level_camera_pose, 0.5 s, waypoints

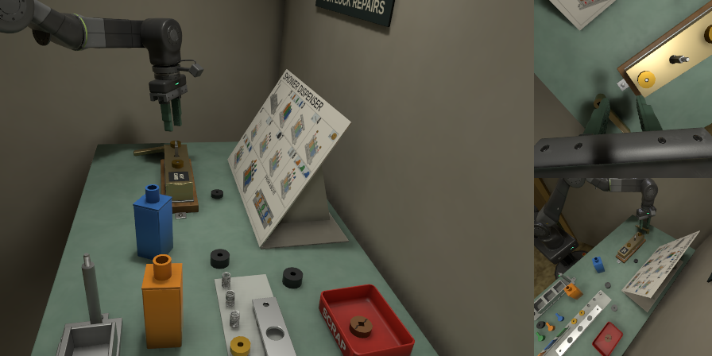R -220 382 1041, 9 99 -3, -29 -1 -96, 38. Camera 498, 3 45 89, 100 -8 0
R445596510509599497471499404038

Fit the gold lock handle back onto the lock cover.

R441609525513599503523500403038
